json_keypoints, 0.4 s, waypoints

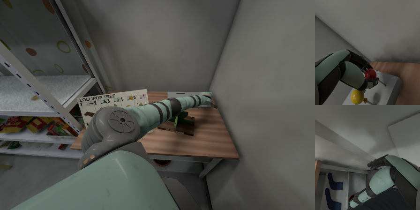R 168 -224 56, 44 86 -27, 55 -50 -67, 81, tips 13 -10 103, 18 89 104, 3 90 105. L 725 373 73, 37 14 -92, -86 -33 -39, 19, tips 13 -23 104, 18 -55 105, 4 -54 105. Base. Head 56 42. Camera 72 69 639, 37 61 -70, 83 -56 -5
{"right": {"points": [115.3, -327.2, 88.5, 140.1, -199.5, 89.2, 195.6, -249.5, 21.8], "thumb": [12.6, -10.3, 103.3], "index": [17.8, 89.0, 104.3], "middle": [3.4, 89.6, 105.3]}, "left": {"points": [681.1, 356.7, 183.2, 708.3, 367.1, 65.1, 741.8, 379.9, 80.4], "thumb": [12.8, -22.6, 104.1], "index": [18.2, -54.7, 104.7], "middle": [3.7, -53.5, 105.2]}, "base": [0.0, 0.0, 0.000], "head": [0.976, 0.735]}

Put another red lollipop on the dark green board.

{"right": {"points": [114.7, -326.5, 88.5, 139.6, -198.8, 89.5, 195.2, -248.6, 22.2]}, "left": {"points": [681.9, 355.8, 208.4, 714.7, 369.5, 93.1, 735.5, 377.5, 102.5], "thumb": [13.1, -31.6, 101.8], "index": [17.9, -50.6, 103.5], "middle": [3.7, -49.0, 104.2]}, "base": [0.1, 0.0, 0.000], "head": [0.975, 0.735]}
